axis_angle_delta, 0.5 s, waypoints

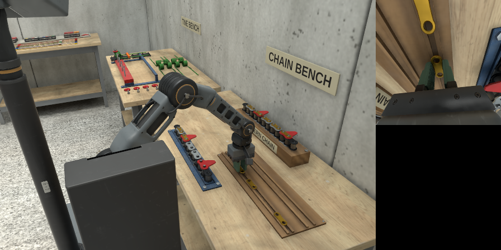R 137 -495 36, 0 0 -100, 6 100 0, 21. Base. Camera -707 47 770, 82 -31 -47, -38 -93 -4

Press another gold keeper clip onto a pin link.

position: 5.4 3.4 5.4; gripper: 1.0
